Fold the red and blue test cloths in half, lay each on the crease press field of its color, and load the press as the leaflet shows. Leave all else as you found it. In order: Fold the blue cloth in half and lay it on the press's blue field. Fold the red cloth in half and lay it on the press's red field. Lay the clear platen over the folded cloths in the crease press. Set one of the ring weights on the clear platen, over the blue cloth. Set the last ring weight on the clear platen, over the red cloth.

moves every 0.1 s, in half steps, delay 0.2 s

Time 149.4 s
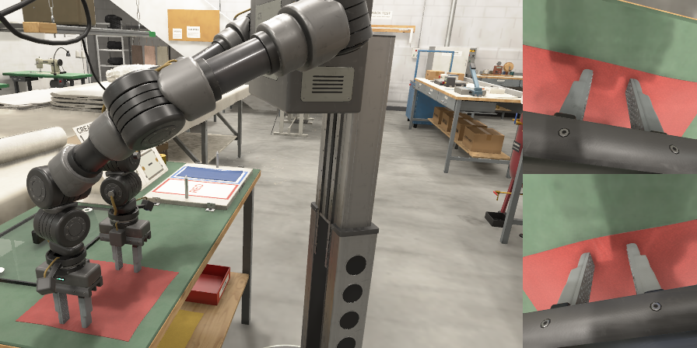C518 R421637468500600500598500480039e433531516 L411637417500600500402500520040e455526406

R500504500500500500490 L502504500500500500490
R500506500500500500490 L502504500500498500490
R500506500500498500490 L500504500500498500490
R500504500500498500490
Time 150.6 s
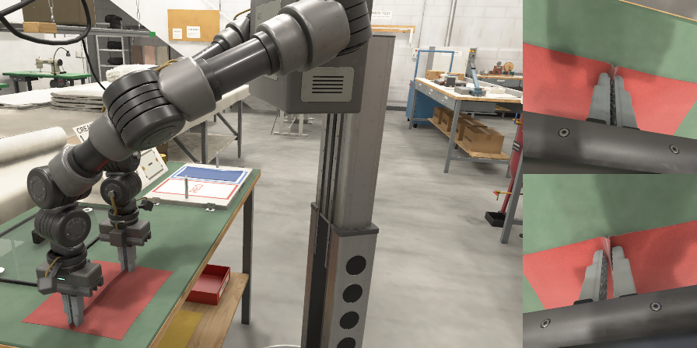C518 R421637468500600500598500482003e434531515 L411637417500600500402500518003e455526406

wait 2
R498482502 L500482500
R498458502 L500458500
R498430500 L498428500e497440459
R502414502 L500412502e499430458
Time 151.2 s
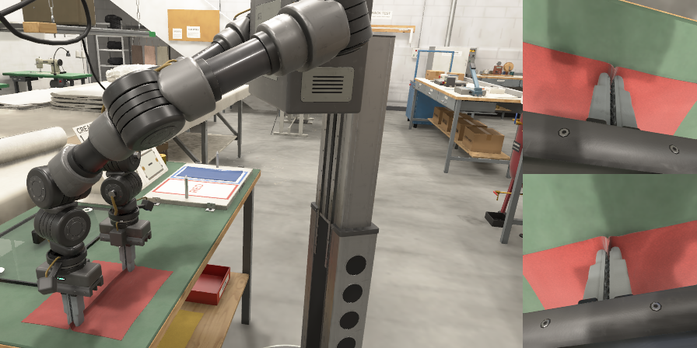C518 R421635468500600501598500482003e431529517 L411635418500600500402500518003e455523403

R502402502 L500400502500502500500e499426460
R501398506 L499398506e500428466
R499398510500504498500 L492396513500504500500e497428477
R498398518500508498500e462432532 L487400521500508500500e493430489
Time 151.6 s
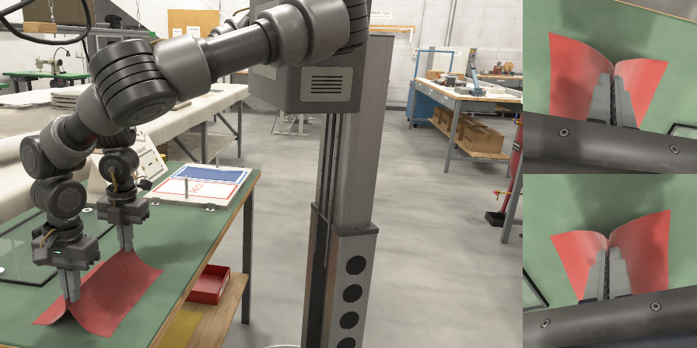C518 R421618468500600500598500482003e422518522 L411617418500600500402500519003e455509395

R497402528500512500500e462418534 L482402532500512500500
R498402536500512500500e464408536 L477402540500514498500
R497406540500514498500e470406535 L474404547500516498500
R497410544500516498500e475402539 L472408553500516500500
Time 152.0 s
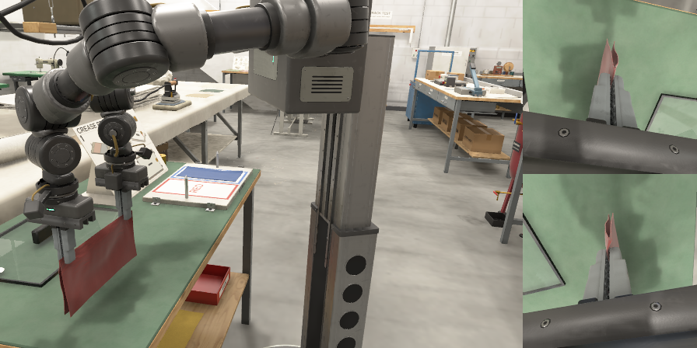C518 R420598472499600500597501476003e415502528 L408598422499600500403499524003e453496394

R496424552500518500500e478412546 L469424561500518500500
R495440558500520500500e482424550 L464440568500518500500
R495462560500520498500e483452554 L459464574500520498500
R495480562500522498500e485474555 L456480579500522500500
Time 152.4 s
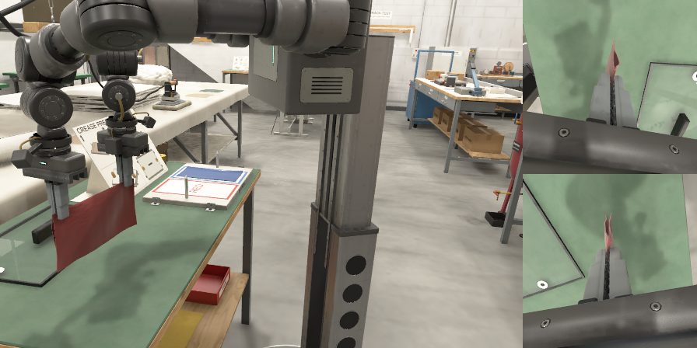C518 R420581481499600499594500465003e410485537 L402581433500600500406500535003e448486403

R495494556500520498500 L463494570500520500500
R495498544500516500500 L469496557500516500500
R499500524 L484500532
R501500508502504500500 L495500511
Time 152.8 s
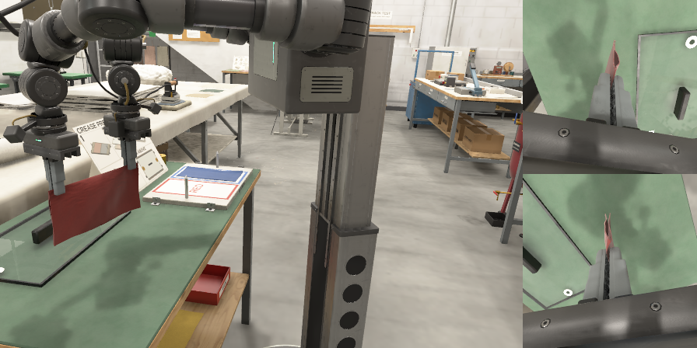C518 R419577493500600499588500452003e408482548 L394577447500600500412500548003e442485419

hold
R500500496
hold
hold
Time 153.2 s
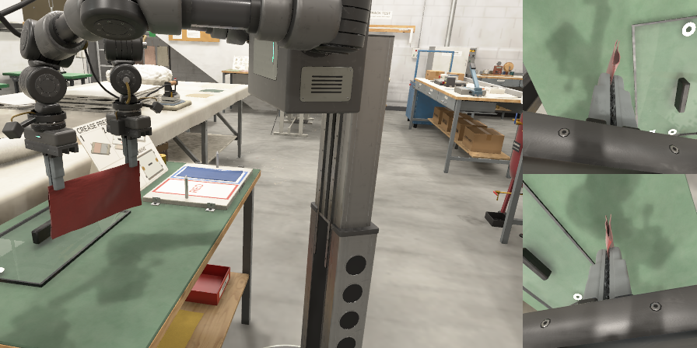C518 R419577495500600500587500450003e407482548 L393577450500600500413500550003e442485421

hold
R500500502
hold
hold
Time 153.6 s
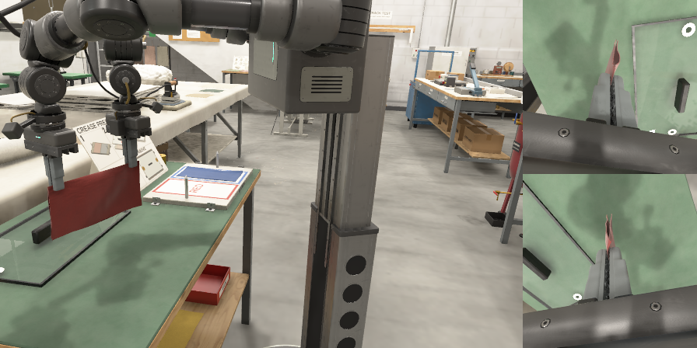C518 R418577495500600500587500450003e407482548 L393577450500600500413500550003e442485421

hold
hold
hold
hold
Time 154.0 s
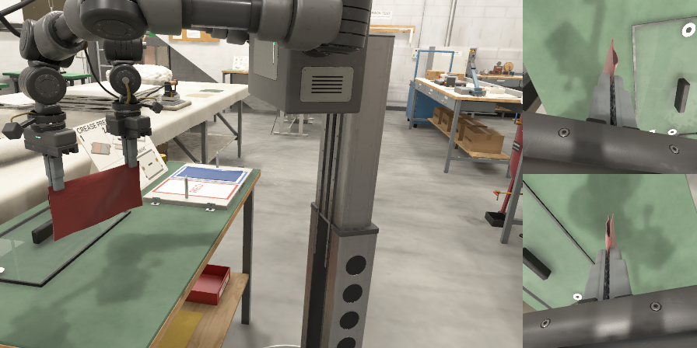C518 R418577495500600500587500450003e407482548 L393577450500600500413500550003e442485421

B500500496
B500500487
B500500476
R500500504 L500500504500502500500 B500500465
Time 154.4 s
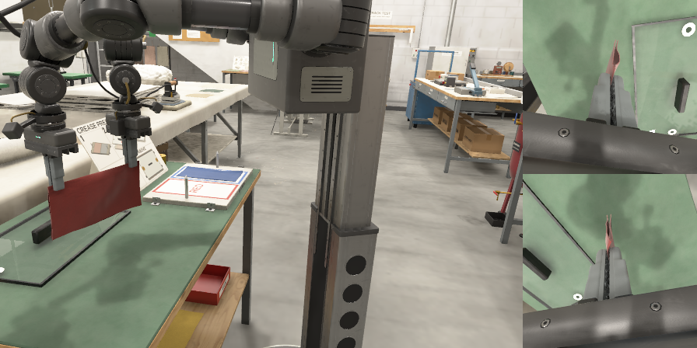C518 R418577495500600500586500450003e408482550 L393577451500600500413500550003e441485422

R499500506 B500500455
R500500506 L500500506 B500500445
B500500438
R502498502 L500498502 B500500431
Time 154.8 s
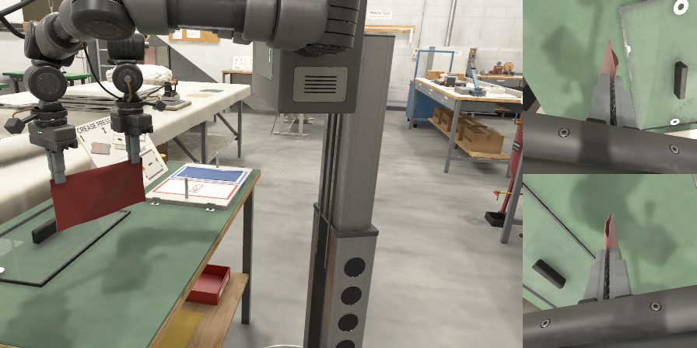C518 R417577508500600500580500441003e414482565 L387577466500600501420500560003e431485434

L500498502 B500500426
B500500421
R500500502 B500500417
B500500415
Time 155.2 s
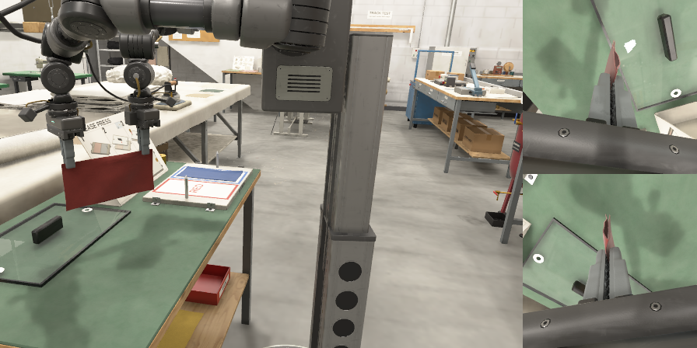C518 R419577531500600500567500426003e428482589 L381577497500600501433500575003e417485457

B500500414
B500500418
B500500418
B500500423
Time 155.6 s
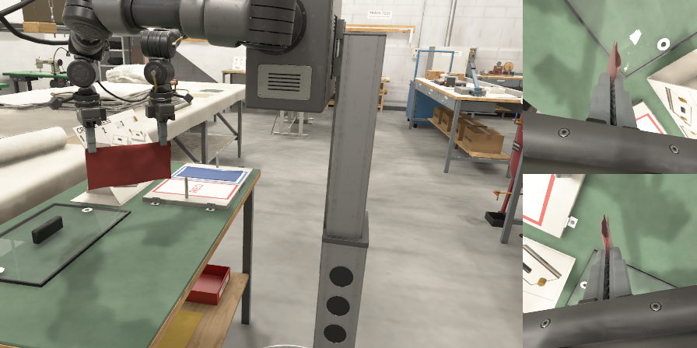C518 R428577559500600500547500412003e450482613 L382577534501600500453500588003e408485487

B500500428
B500500434
B500500442
B499500450
